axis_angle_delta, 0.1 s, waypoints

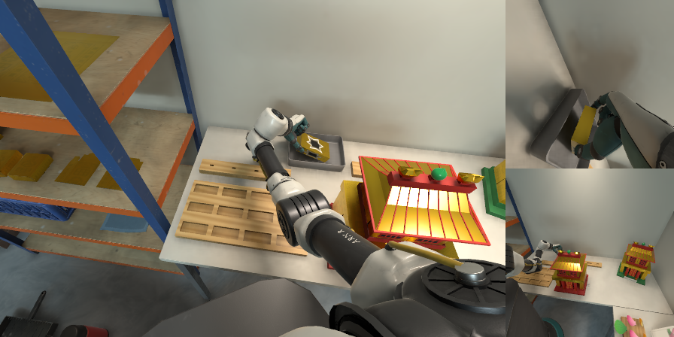R 584 -422 67, -31 -56 -77, 87 -49 0, 49, tips 15 4 124, 15 91 125, 6 44 67, -10 42 60, -22 41 55. Base. Camera 84 -31 692, 56 -23 -79, -36 -93 1

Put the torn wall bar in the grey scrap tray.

position: 0.1 0.7 -2.2; rotation: 0.96 -0.06 -0.26 1.5; gripper: 3.5; thumb: 0.0 0.4 0.0; index: 0.0 -0.5 0.1; middle: 0.0 0.0 0.0; ring: 0.0 0.0 0.0; little: 0.1 -0.1 0.0
base: 0.0 0.0 0.0
